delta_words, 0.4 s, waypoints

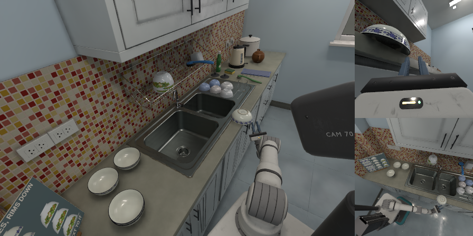R 498 855 1024, -13 -69 71, 98 -18 0, 22. Base. Camera 1630, -5 59 80, 100 8 0

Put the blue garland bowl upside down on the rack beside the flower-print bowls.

R right 37 up 39 near 27 tipnear 23 ccw 11 tipright 2 open 40 B500500500
